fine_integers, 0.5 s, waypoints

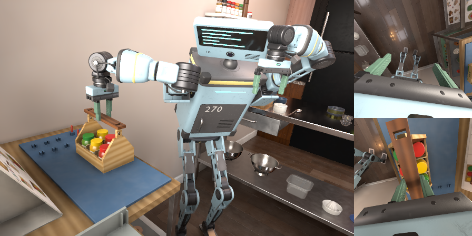R 279 -597 192, 0 0 -100, 54 -84 0, 35. L 405 29 332, 0 0 -100, 0 -100 0, 110. Base. Camera 1183 -574 529, -90 27 -35, 26 96 8
27944,-59691,19225,-30150,-8758,-58,3503,40480,2905,33165,31413,6,-8,11000,0,0,0

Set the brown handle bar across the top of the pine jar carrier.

27885,-59709,18809,-30151,-8793,-50,0,40475,2921,33167,31415,5,-6,11000,6,-7,-2
